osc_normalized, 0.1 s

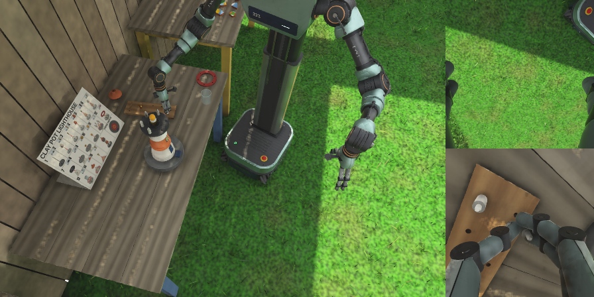R 447 -412 60, 10 16 -98, 52 83 19, 0, tips 0 -8 146, 12 4 146, -12 12 147. L 466 511 339, 1 -1 -100, -83 -56 0, 126, tips 0 79 143, 12 -78 144, -12 -78 144. Base. Camera 1168 414 1444, -42 -26 -87, -54 84 0

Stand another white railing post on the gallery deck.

[0.002, 0.001, 0.006, 0.000, 0.000, 0.000, 1.00, 0.000, 0.000, 0.000, 0.000, 0.000, 0.000, 0.000, 0.000, 0.000, 0.000, 0.000, 0.000, 0.000, 0.000, 0.000, -1.00, 0.000, 0.000, 0.000, 0.000, 0.000, 0.000, 0.000, 0.000, 0.000, 0.000, 0.000, 0.000]
